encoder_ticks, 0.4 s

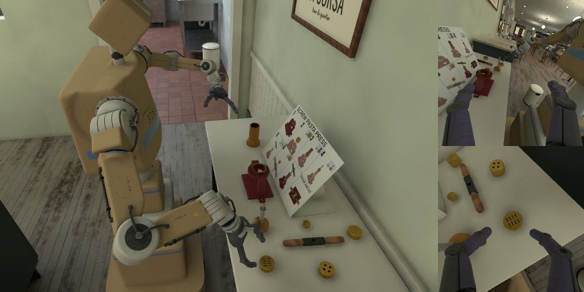R joints 15 64 -30 113 -50 -50 -136, 411 -434 72, 55 -14 -82, -53 -82 -21, 68, tips 0 -43 146, 0 42 146. L joints 47 57 -52 90 -51 49 146, 386 179 256, -2 -98 -18, -94 -5 33, 126, tips 0 75 146, 0 -74 147. Torso joints 499. Base. Camera 213 -930 886, 12 79 -60, 99 -14 0
2217,2773,1702,3334,1482,1480,501,68,0,-43,146,0,42,146,2588,2692,1461,3076,1473,2608,3709,126,0,75,146,0,-74,147,499,0,0,2048

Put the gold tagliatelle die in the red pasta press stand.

2265,2743,1642,3300,1486,1423,325,68,0,-43,146,0,42,147,2587,2693,1462,3076,1473,2608,3709,126,0,75,146,0,-74,147,499,0,0,2048
